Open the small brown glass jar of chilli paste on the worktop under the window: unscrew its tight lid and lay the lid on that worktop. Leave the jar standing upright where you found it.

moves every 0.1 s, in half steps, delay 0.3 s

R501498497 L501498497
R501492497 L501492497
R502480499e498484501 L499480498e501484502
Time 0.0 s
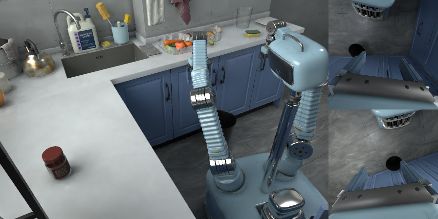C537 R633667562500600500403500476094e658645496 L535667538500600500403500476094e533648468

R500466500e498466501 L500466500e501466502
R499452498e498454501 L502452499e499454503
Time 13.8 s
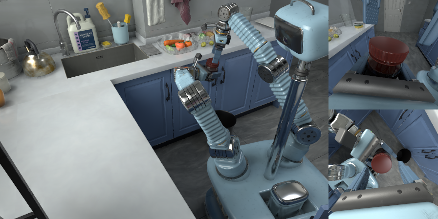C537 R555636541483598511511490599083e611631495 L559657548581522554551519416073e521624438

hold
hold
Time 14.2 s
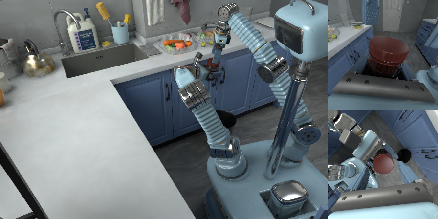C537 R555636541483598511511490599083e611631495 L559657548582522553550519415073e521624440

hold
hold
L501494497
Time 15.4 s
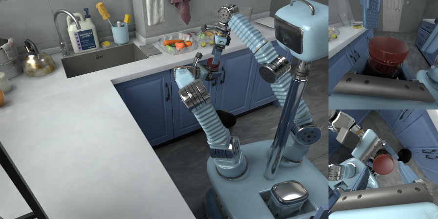C537 R555638541483598511511490599083e612630493 L559657548582522553550519415073e521624439

R500510500
R502502499
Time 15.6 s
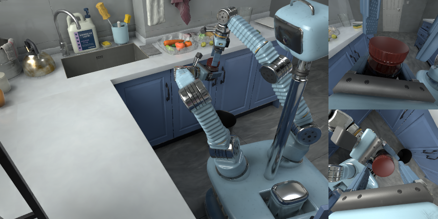C537 R554641541483598511511490599083e613629491 L559657548582522553550519415073e521624439

hold
hold
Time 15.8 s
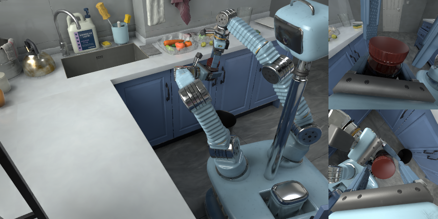C537 R554643542483598511511490599083e613628489 L559657548582522553550519415073e521624439

R502498499500500500460
R502498499500500500460
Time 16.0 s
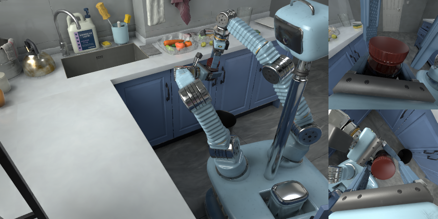C537 R554643542483598511511490599083e614628488 L559657548582522553550519415073e521624439

R502498499500500500460
R503496496500500500460
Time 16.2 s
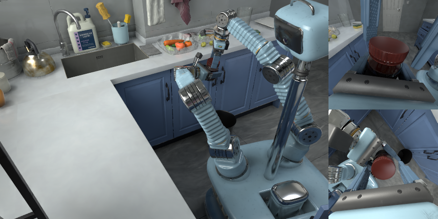C537 R554643542483598511511490599083e614628488 L559657548582522553550519415073e521624439

R503496496502498499490
R503496496502490499490
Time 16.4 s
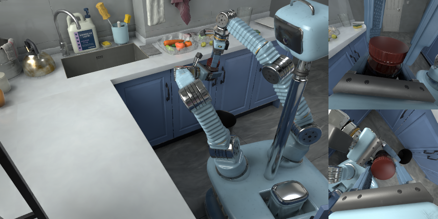C537 R554644542483598511511490599064e613628488 L559657548582522553550519415073e521624439

R504496498504480498490
R504496498507462496500e498502501
